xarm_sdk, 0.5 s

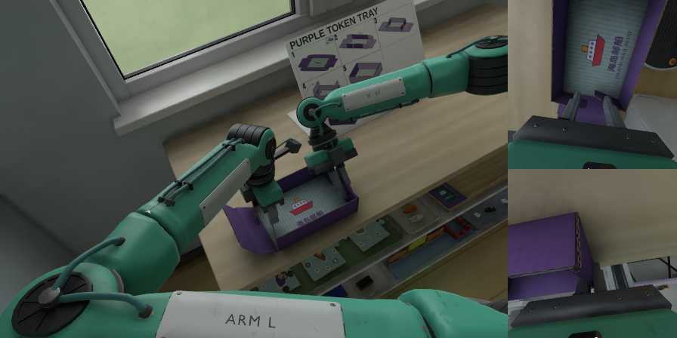R 479 140 27, -68 1 -74, -2 -100 0, 7. L 511 328 60, 0 -1 -100, -100 3 0, 43. Base. Camera 110 440 633, 67 -17 -72, -42 -89 -18
right.set_servo_cartesian([478.8, 139.7, 26.8, -179.9, 42.7, -1.1])
right.set_gripper_position(52)
left.set_servo_cartesian([511.0, 328.3, 60.5, -179.9, -0.6, -91.6])
left.set_gripper_position(335)
base.move(0.0, 0.0, 0.0)

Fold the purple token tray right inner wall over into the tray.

right.set_servo_cartesian([476.2, 140.1, 19.2, -179.7, 44.2, -1.1])
right.set_gripper_position(48)
left.set_servo_cartesian([504.6, 357.9, 107.6, -181.4, -1.3, -67.2])
base.move(0.0, 0.1, 0.0)
